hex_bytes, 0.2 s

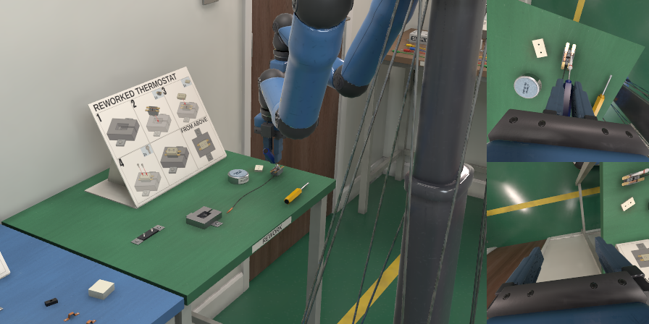R 128 746 2179, 0 100 0, -55 0 -84, 94. L 89 837 1928, 3 100 6, 89 0 -46, 19. Base. Camera 916, 0 41 91, 100 -1 0

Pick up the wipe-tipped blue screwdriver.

8008008008008008000007A47F67FA800800800FCF800800800
